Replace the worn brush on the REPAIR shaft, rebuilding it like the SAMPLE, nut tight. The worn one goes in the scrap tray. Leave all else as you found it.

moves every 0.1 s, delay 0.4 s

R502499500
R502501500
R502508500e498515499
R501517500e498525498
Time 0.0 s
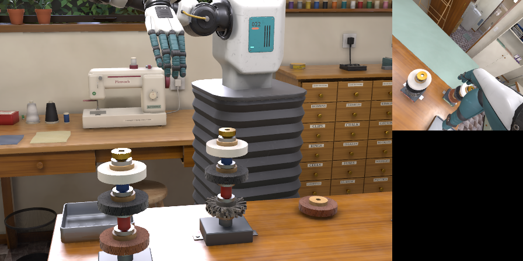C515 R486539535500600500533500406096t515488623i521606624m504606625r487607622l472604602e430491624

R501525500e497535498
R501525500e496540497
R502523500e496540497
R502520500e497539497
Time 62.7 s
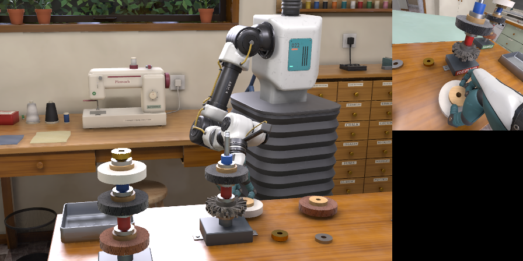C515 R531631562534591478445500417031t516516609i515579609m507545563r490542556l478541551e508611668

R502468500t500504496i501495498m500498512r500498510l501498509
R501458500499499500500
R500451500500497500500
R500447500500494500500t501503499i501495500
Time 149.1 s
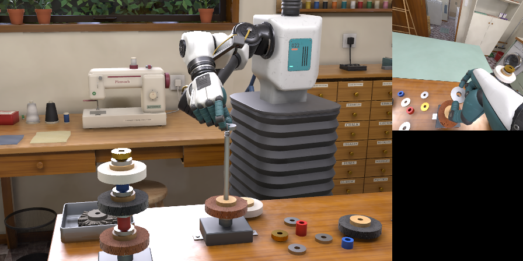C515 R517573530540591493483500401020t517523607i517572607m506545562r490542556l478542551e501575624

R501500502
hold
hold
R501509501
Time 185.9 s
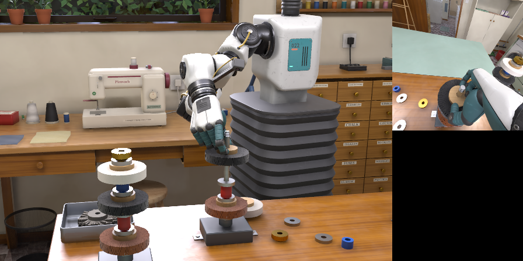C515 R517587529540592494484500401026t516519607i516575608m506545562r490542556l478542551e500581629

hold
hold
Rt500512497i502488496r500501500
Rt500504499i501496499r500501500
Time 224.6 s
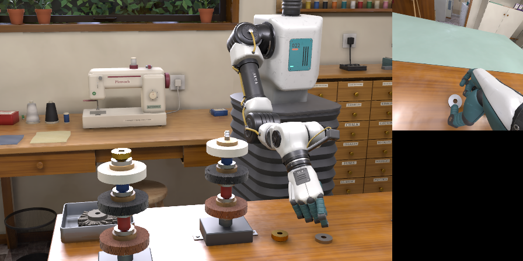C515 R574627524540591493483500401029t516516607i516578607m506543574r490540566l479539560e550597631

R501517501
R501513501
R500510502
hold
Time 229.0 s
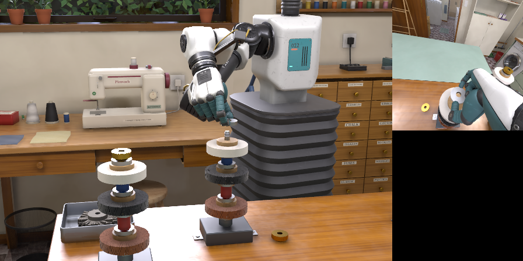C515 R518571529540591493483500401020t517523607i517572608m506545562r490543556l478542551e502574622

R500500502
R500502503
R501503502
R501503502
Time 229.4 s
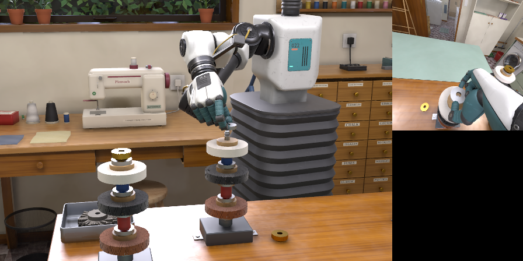C515 R517572529540591493483500401020t517523607i517572608m506545562r490543556l478542551e501575623

R501504502
R501504502
hold
hold
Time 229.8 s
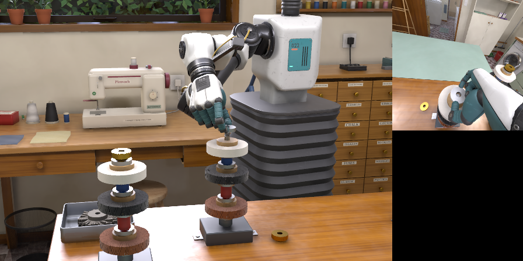C515 R517574529540591493483500401020t517523607i517572608m506545562r490543556l478542551e501576624

hold
R501501501
R501505501
R501506501
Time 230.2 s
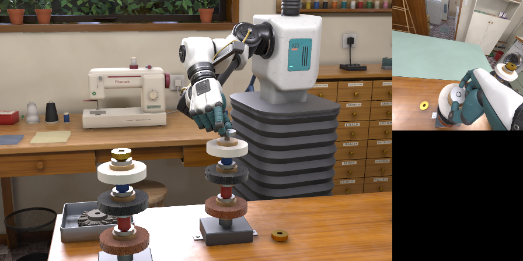C515 R517576530540591493483500401020t517523607i517572608m506545562r490543556l478542551e500577625

R500505502
R500502502
hold
R501498501
hold
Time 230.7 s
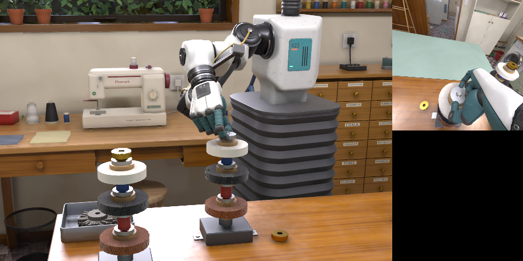C515 R517578529540591493483500401020t517523607i517572608m506545562r490543556l478542551e500577626

Rt500509497i502491496
Rt500503499i501497499
Rt500499500i500501500
Rt500497500i499503500
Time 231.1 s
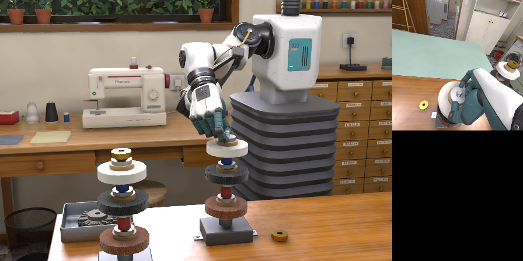C515 R517579530540591493483500401020t517523607i517572608m506545562r490543556l478542551e500578626

Rt498495500i499505500
Rt497494501i499506500m500499505r500498504l500498503
Rt500496500i500503500m500498507l501497505
Rt501499500i500501500m500499508r500498507l500499503
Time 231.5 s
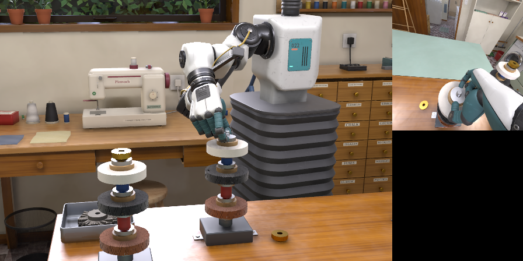C515 R517579529540591493483500401021t517522607i517572607m506545562r490543556l478542551e500578626

R501497502m500500506r500500504l501499505
R501493502m500500505r500500502
R501488502r500500502l501499504
R501482501r500500502l500500502
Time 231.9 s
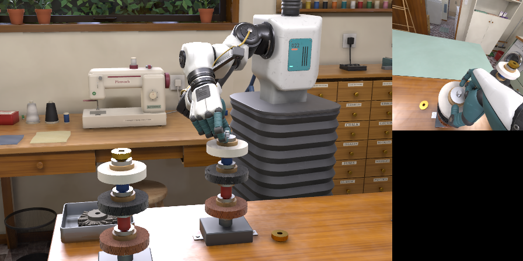C515 R517579529540591493483500401030t515516607i516578607m506544567r490541559l478540553e500578626

R503479501r500500502
R514475499500499502500r500500502
R527474497500497505500
R541482495500496507500r500499501
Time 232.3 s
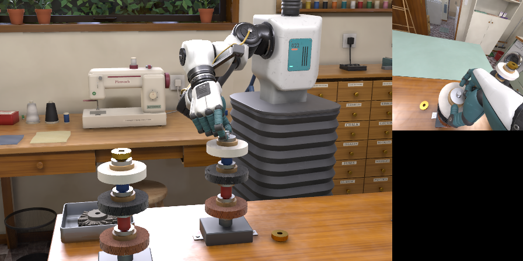C515 R517577530540591493483500401029t516516607i516578607m506543574r490541563l479539558e500577625

R549494494500495508500
R549508494501494509500
R543518495501494510500
R532531496500495509500
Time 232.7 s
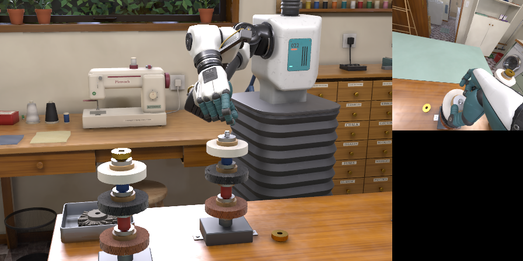C515 R522568529537593494485499401029t516516607i516578607m506543574r490541566l479539560e508574619

R521540498499495508500
R511547500500496507500
R505548501500496506500
R502548501500496506500
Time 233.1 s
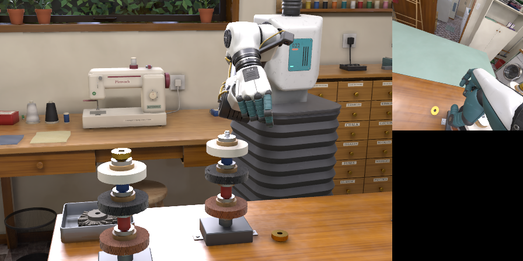C515 R542571526525597498493499400029t516516607i516578607m506543574r490540566l479539560e531575613

R501549501500497506500
R502548501500497506500
R502548502500496506500
R502546502500496506500
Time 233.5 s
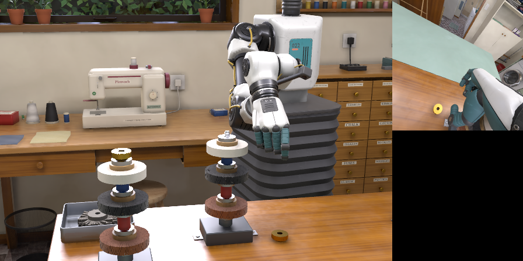C515 R547590525515599499500499400029t516516607i516578607m506543574r490540566l479539560e537584618

R501542501500497505500
R501531501500498504500
R500521502499499503500
R501509501
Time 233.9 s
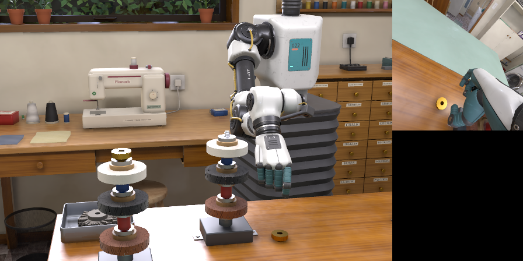C515 R548612525506600500506500400029t516516607i516578607m506543574r490540566l479539560e538591624

hold
R501497501500500500500
hold
R500500502
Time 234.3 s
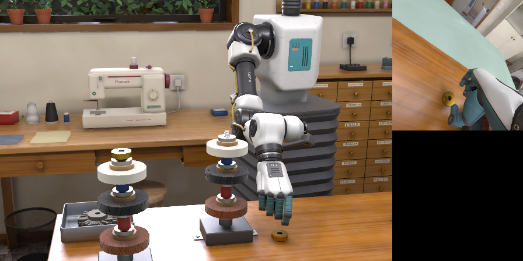C515 R547627525500600500509500400029t516516607i516578607m506543574r490540566l479539560e540595627

R500508502
R501515502
R501516502
R501512502
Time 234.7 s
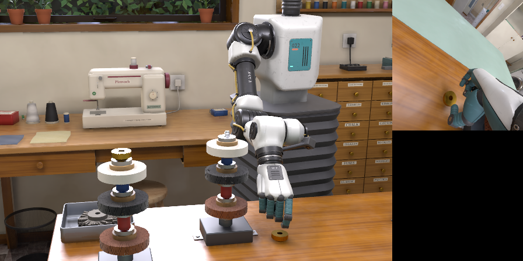C515 R548628525500600500509500400029t516516607i516578607m506543574r490540566l479539560e540595627

R501510501
R501508501
hold
hold
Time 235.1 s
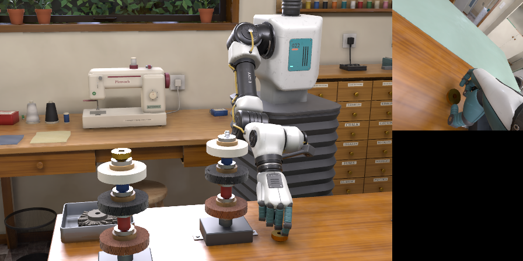C515 R547633525500600500509500400029t516516607i516578607m506543574r490540566l479539560e540596628

R500498501t501505499i501494500
Rt501506500i500498500
Rt500505499i500495499m500500499r500500499l500500499
Rt500503500i500495500m500500501r500501500l501500500
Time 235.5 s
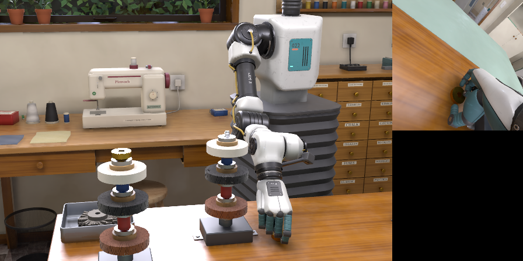C515 R548638525500600500509500400029t516516607i516578607m506543574r490540566l479539560e541596629

Rt500497500m500500501
Rt500497500i500500501r500500501l500500501
Rt500502499i500497499m500500499r500500499l500500499
R501498502t500508498i501493497m500500497r500500497l500500497
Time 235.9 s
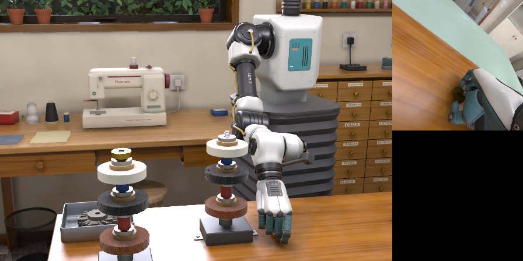C515 R547638525500600500509500400022t517521607i516574607m506543574r490540566l479539559e540596629

Rt501512497i502489495
Rt501510498i502491497m500500497r500500497l501500497
Rt501511497i502489496m500500497r500500497
Rm500500497r500500497l501501498
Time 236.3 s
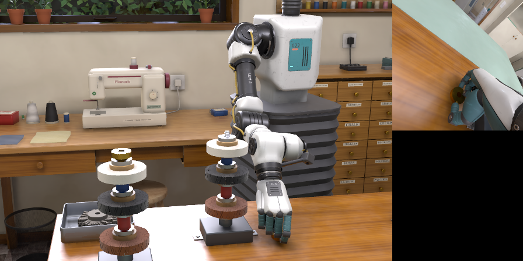C515 R547638525500600500509500400022t516520606i517571608m506543574r490540566l479539560e540596629

Rm500500497r500500497l500500498
Rm500500497r500500497l500500498
hold
R500496501m500500497r500501498l500501498
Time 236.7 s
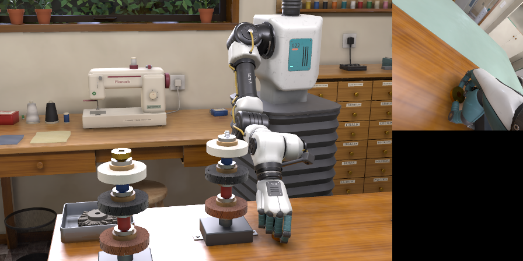C515 R548638525500600500509500400019t517523606i517570607m506543570r490540562l479539556e540596629

R500487501
R500474501
R501462501500499500500m500501498r499501499l500501499
R501455501500497500500
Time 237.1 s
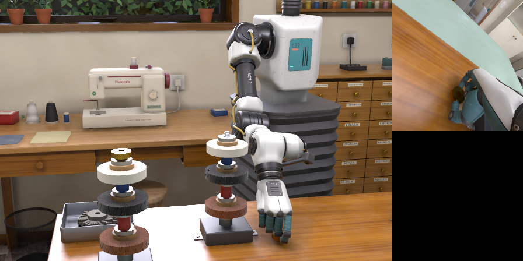C515 R548638525500600500509500400018t517523606i517570607m506544567r491540559l479540553e541596629

R501448501500492500500
R500446501500487500500m500501499r500501499
R500445501500485500500
R501445501500484500500
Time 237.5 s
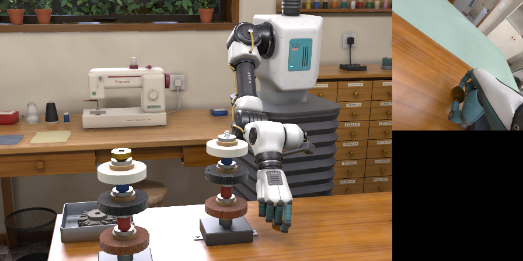C515 R547629525500600500510500400019t517523606i517570608m506544564r490541557l479541552e540595628

R501445501500484500500
R500443501500484500500
R499445502501484500500
R496447502501484500500
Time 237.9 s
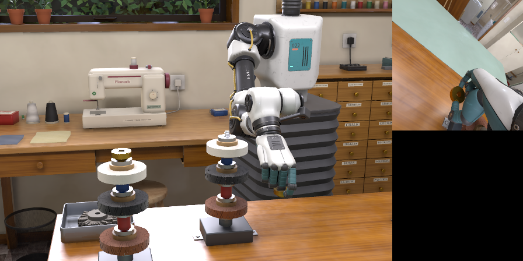C515 R547607525500600500526500403019t517523606i517570608m506545563r490542556l478541551e537589622

R489453503500483499500
R481461505500483499500
R473471506500482500500
R467480506500482500500
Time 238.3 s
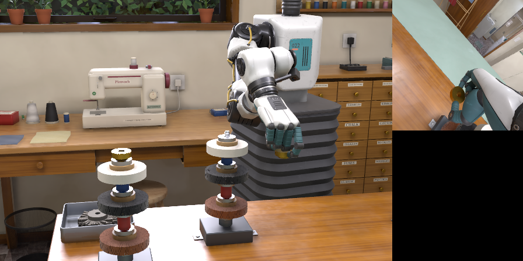C515 R547584525499600500548500412019t517523606i517570608m506545562r490542556l478541551e535576613

R461489507500482500500
R457495508500482500500
R460501508500484500500
R468505507500487500500
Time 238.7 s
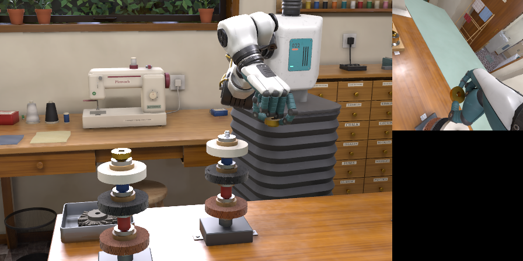C515 R539568526500600500569500428019t517523606i517570608m506545562r490542556l478541551e528562608

R482509505500493500500
R493512503
R498508502
R500501502
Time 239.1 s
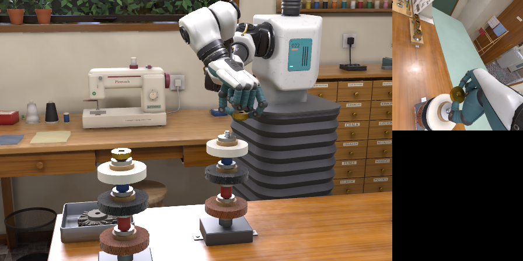C515 R522566529500600500585500448019t517523606i517570608m506545562r490542556l478541551e518552607

hold
hold
hold
hold
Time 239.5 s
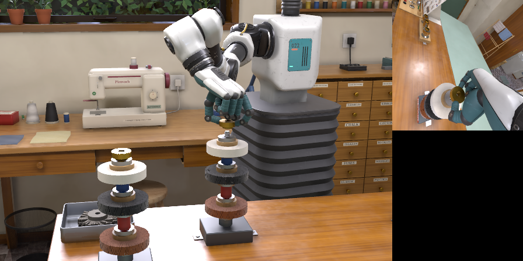C515 R516571529500600500588500453019t517523606i517570608m506545562r490542556l478541551e515551608

R501499502
R501500502
R501501503
R501500503
R501500502499504500500
R501500502499509500500
R501501503500512500500
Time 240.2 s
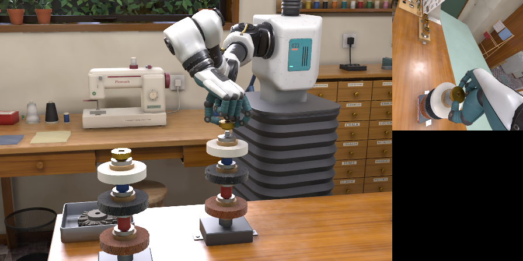C515 R516572529500600500588500453019t517523606i517570608m506545562r490542556l478541551e515552608

R501500502500515500500
R500500502500520500500
R500500502500524500500
R501500502500526500500
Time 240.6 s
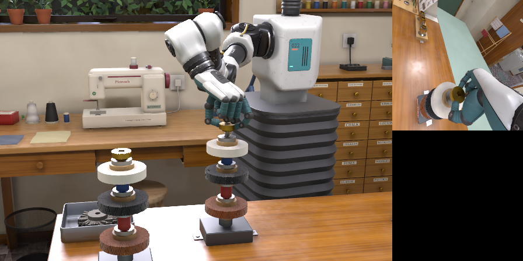C515 R516573529500600500585500448019t517523606i517570608m506545562r490542556l478541551e514556609

R501500502500527500500
R501501502500526500500
R501501502500524500500
R501500502500516500500
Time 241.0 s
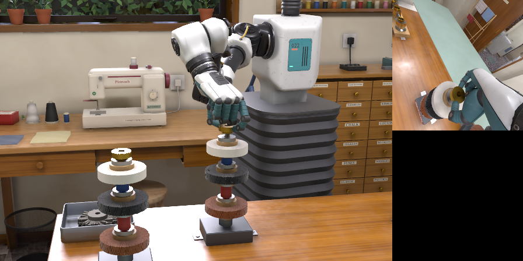C515 R516574529500600500567500426019t517523606i517570608m506545562r490542556l478541551e511564613

hold
hold
hold
R501498501
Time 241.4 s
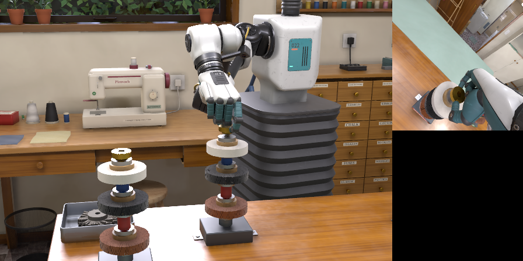C515 R516574529500600499535499406019t516523606i517570608m506545562r490542556l478541551e511571616

R501495501
hold
hold
Rt501508498i501491497
Rt500503499i500497499
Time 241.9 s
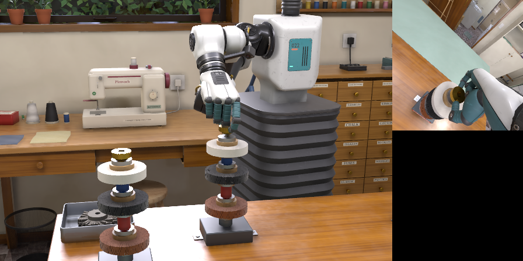C515 R516574529500600500529500404019t516523606i517570608m506545562r490542556l478541551e512572616

Rt500499500i500501500
Rt500496500i500503500
Rt499495500i500505499
R501498502t498494500i499507499m500499505r500500503l500500503
Rt499497500i499505500m500498507r500499504l500499503
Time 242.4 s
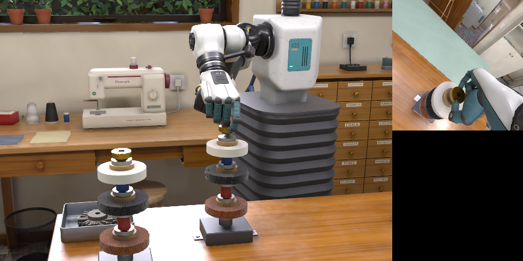C515 R516574529500600500530500405020t516523607i517570608m506545562r490542556l478541551e512572616

Rt500499500i499502500m500498507r500500505l501498506
Rt500497504i499505506m500500506r500499505l500498504
R501497502t501493512i499512517m500500505r500500503l500500503
R502495501t500487516i499513516r500500502l500500502
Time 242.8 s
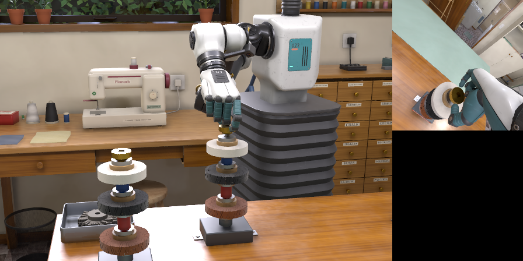C515 R516573529500600500530500405029t515517607i516577607m506544565r490542558l478541553e512572616

R502494501t500490512r500500502
R501494502t501495505
R501494502t500499501r500499501l501500501
R501493502t501498500r500499501
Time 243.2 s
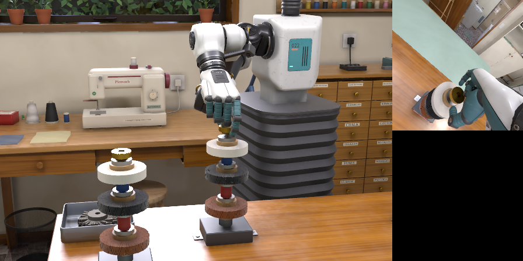C515 R516573529500600500530500405039t516511616i515588621m506543573r490541563l478540558e512572616

R504494503t499498500
R507494506
R510495513
R511497519
